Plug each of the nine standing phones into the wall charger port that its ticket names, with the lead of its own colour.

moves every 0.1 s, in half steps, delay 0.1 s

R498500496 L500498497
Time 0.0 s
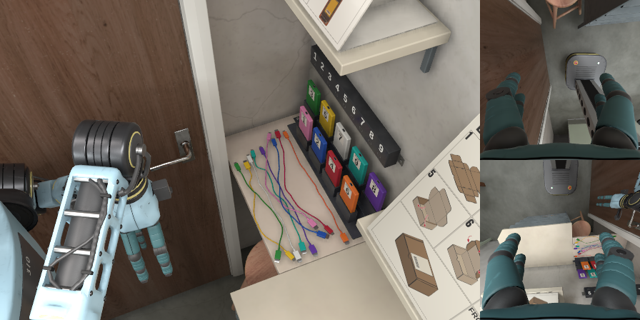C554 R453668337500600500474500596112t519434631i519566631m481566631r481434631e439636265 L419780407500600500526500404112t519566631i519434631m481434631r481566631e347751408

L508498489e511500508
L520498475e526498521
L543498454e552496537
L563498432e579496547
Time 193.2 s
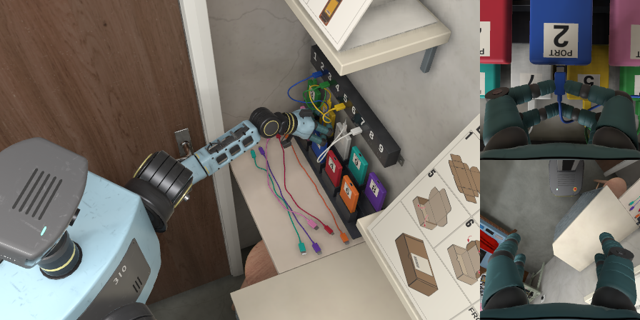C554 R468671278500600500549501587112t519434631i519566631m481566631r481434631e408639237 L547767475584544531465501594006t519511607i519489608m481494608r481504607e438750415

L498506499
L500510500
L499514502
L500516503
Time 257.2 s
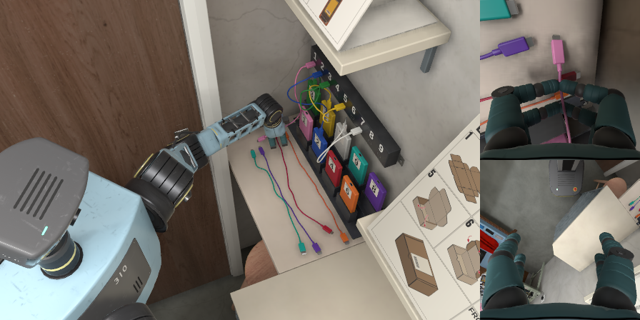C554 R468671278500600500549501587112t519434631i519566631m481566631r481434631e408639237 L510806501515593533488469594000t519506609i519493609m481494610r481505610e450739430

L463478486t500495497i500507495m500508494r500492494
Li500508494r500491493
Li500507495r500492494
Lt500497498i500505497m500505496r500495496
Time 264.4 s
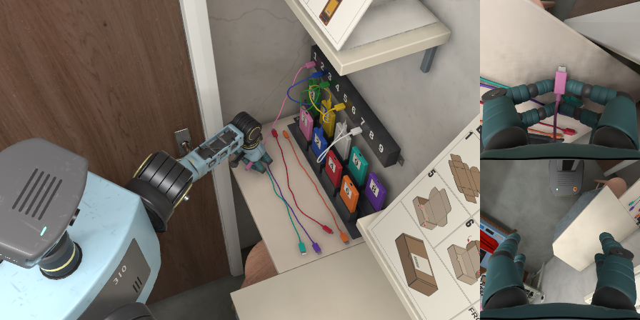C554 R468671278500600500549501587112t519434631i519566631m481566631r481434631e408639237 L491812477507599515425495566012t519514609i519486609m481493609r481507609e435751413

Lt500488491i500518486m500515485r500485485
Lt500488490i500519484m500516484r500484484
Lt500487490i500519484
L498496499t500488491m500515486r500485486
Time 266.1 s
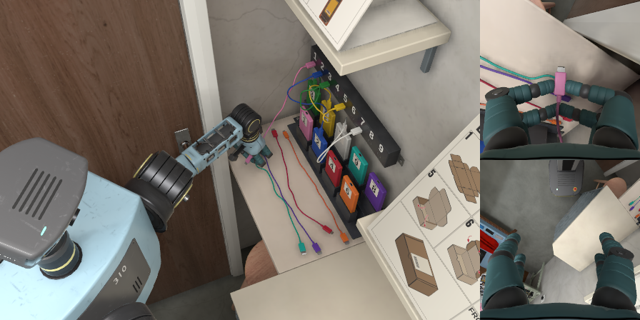C554 R468671278500600499549501587112t519434631i519566631m481566631r481434631e408639237 L492804476507599515425495566006t519511607i519489608m481495607r481505607e433750414

L538424429493506493500
L556400439490512483500e512506497
L571386462489518470500
L582380502491522457500
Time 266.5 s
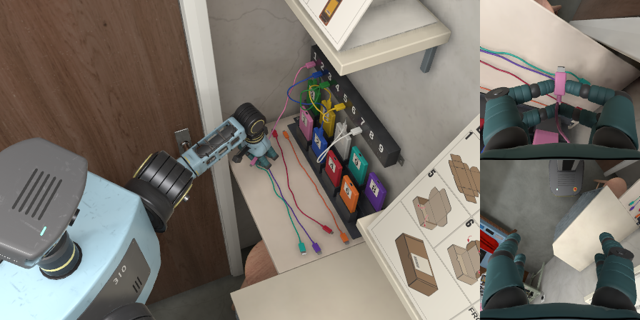C554 R468671278500600500549501587112t519434631i519566631m481566631r481434631e408639237 L499791466513599512427501569006t519511607i519489608m481495607r481505607e434751413

L587386540497524446500
L584396575505518437500
L581410597516512433500
L574426612536500430500
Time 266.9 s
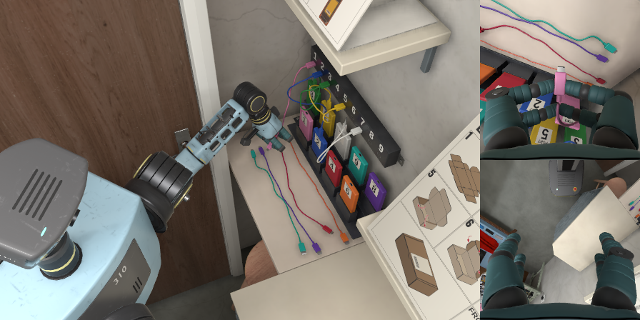C554 R468671278500600500549500587112t519434631i519566631m481566631r481434631e408639237 L512775470537593507438519576006t519511607i519489608m481495607r481505607e439749417

L569442616556488429500e533522472
L559460604577478434500e525540434
L552476582586476441500
L555490557571496455500
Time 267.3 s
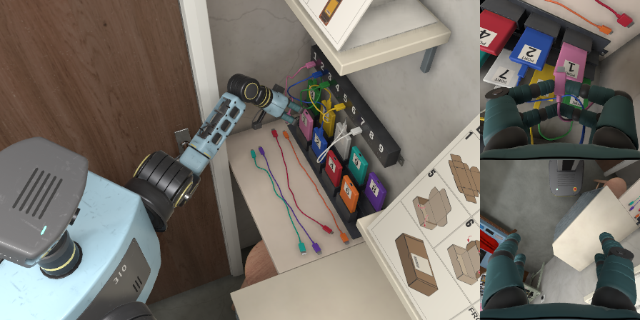C554 R468671279500600499549501587112t519434631i519566631m481566631r481434631e408639237 L525765489568568527445523580006t519511607i519489608m481495607r481505607e444751415

L562502537547522469500
L557512526524538483500
L543518519510540493500
L523514512503528495500
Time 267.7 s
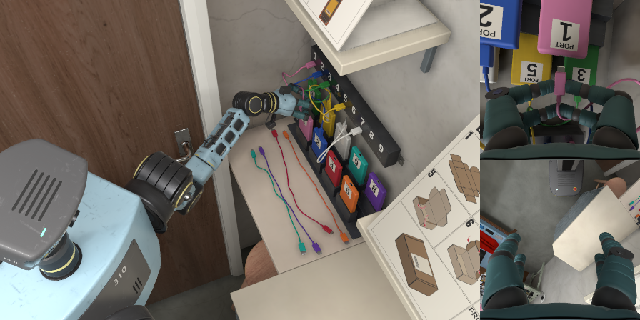C554 R468671278500600500549500587112t519434631i519566631m481566631r481434631e408639237 L535763497582542540453508588006t519511607i519489608m481495607r481505607e446752414

hold
hold
hold
hold
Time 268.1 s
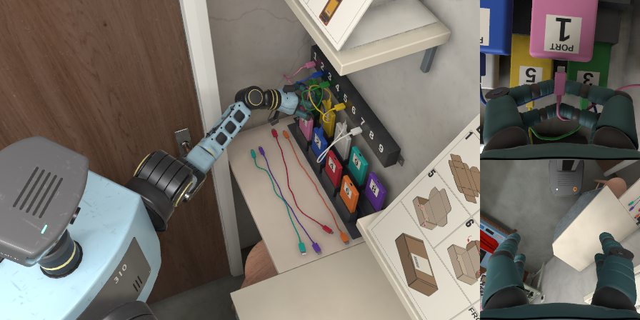C554 R468671279500600499549501587112t519434631i519566631m481566631r481434631e407639237 L539765498587540530464508593006t519511607i519489608m481495607r481505607e447749418

hold
hold
hold
L498504499
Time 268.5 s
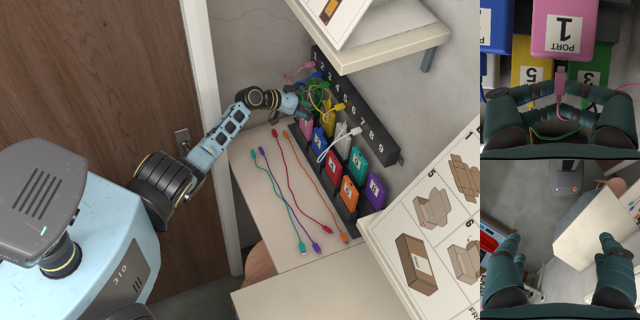C554 R468671278500600500549500587112t519434631i519566631m481566631r481434631e408639237 L539765498587540530464507593006t519511607i519489608m481495607r481505607e448749419

L497508498
L497510498
hold
L498506499
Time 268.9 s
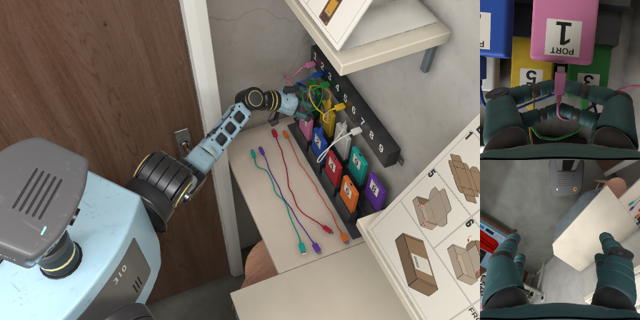C554 R468671278500600500549500587112t519434631i519566631m481566631r481434631e408639237 L539767498587540530464508593006t519511607i519489608m481495607r481505607e448749418

L498504499
L498506499
L498506499
L498510499
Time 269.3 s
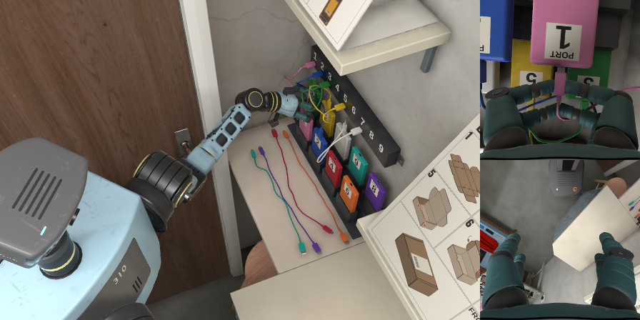C554 R468671278500600500549500587112t519434631i519566631m481566631r481434631e408639237 L539767498587540530464507593006t519511607i519489608m481495607r481505607e448749418

L500514500
L499516502
L500520503
L500522503
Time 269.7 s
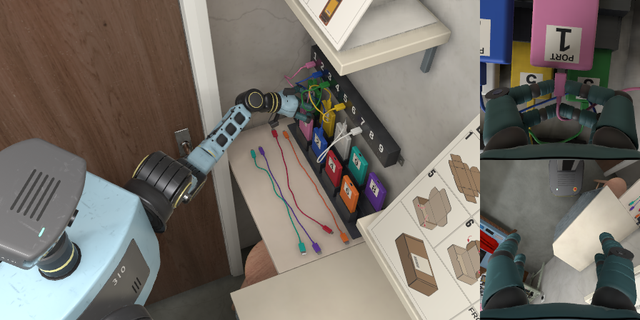C554 R467671278500600500549500587112t519434631i519566631m481566631r481434631e408638237 L539768498587540530464507593006t519511607i519489608m481495607r481505607e448749418

L502526504
hold
hold
L500516503500500500500
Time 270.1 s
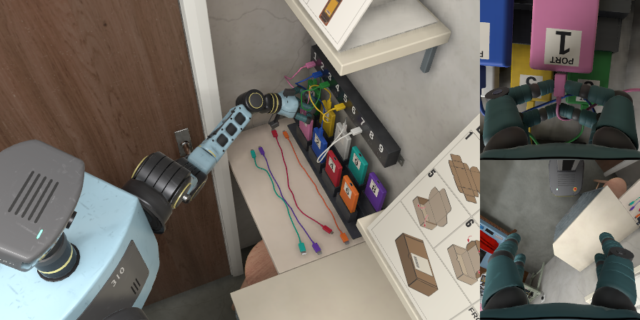C554 R467671277500600500549500587112t519434631i519566631m481566631r481434631e408638237 L539769498587540530464507593006t519511607i519489608m481495607r481505607e449749419

hold
hold
hold
L497506500t500491495i500516488m500512490r500488490
L496498499t500503505i500503501m500498504r500503504
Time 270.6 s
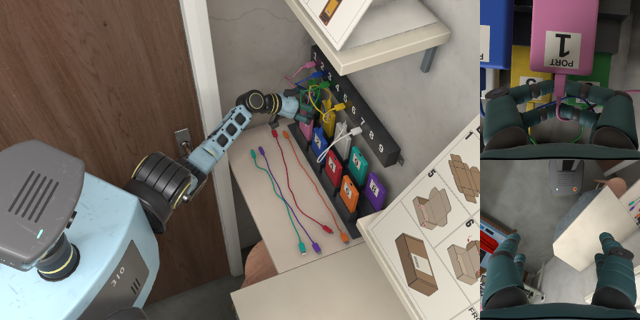C554 R467671277500600500549500587112t519434631i519566631m481566631r481434631e408639237 L539770498587540530464507593006t519511607i519489608m481495607r481505607e449749419

L496498499t500517510i500483510m500478511r500523511
Lt500524510i500477509m500468512r500532512
L496496499t500525508i500473509r500532509
L491492496t500513504i500484504r500525504
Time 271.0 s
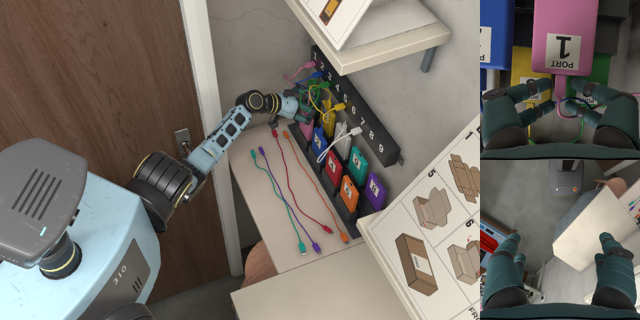C554 R468671278500600499549501587112t519434631i519566631m481566631r481434631e408639237 L539770498586541530464507593032t519525616i519477616m481479616r481521616e448749418

L479490492499494502500i500493502m500492501r500516501
L471494489499488504500r500510500
L469512488498484506500
L472530487498484506500
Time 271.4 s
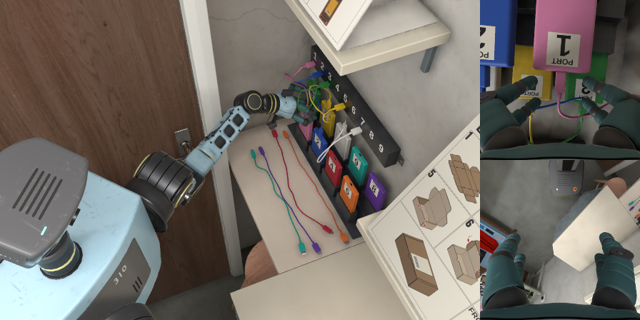C554 R468671278500600500549500587112t519434631i519566631m481566631r481434631e408639237 L536769497585542533461507592060t519538620i519462620m481462620r481541621e445751416

L473550486498482506500r500499499
L470564481497482508500r500497499e492526453
L456576469493476510500r500497499
L446566462496472509500
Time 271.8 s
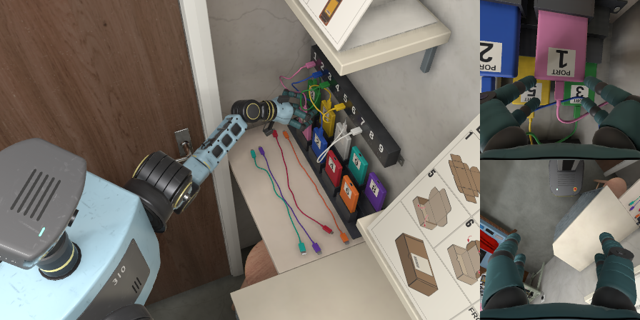C554 R468671278500600500549500587112t519434631i519566631m481566631r481434631e408639237 L531776494579545541452506587062t519539620i519461620m481462620r481540620e443755409

L435548443495468511500
L425540429495470511500r500499500e477530388
L443522442497478508500
L464510464
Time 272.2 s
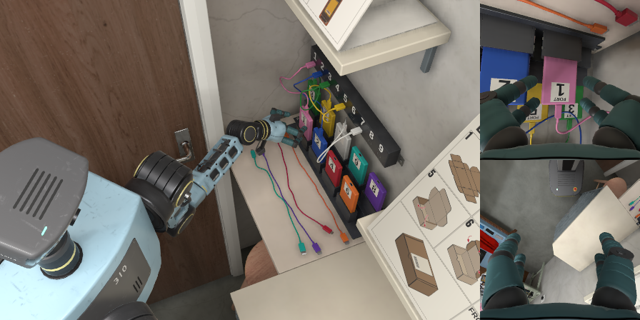C554 R468671278500600499549501587112t519434631i519566631m481566631r481434631e408639237 L521785486569551552438505578060t519538620i519462620m481461620r481539620e439760393

hold
hold
hold
hold
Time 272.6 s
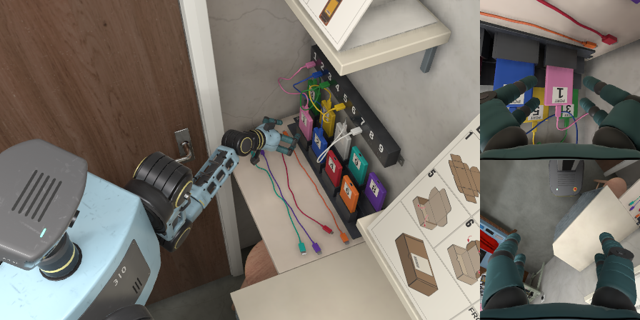C554 R468671278500600500549500587112t519434631i519566631m481566631r481434631e408639237 L518786483566552554435505576060t519538620i519462620m481462620r481538620e439760390

L498498499
hold
hold
hold
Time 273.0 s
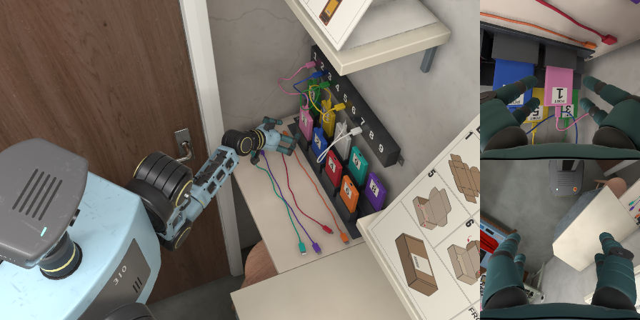C554 R468671278500600500549500587112t519434631i519566631m481566631r481434631e408639237 L518786483566552554435505576060t519538620i519462620m481462620r481538620e439760390

hold
L487492488492502504500t500487490i500513490m500513490r500487490
L474484474483506510500
L462472450464512516500t500490491i500511491m500511491r500489491
L458466428446518520500t500492496i500508495m500509495r500492495
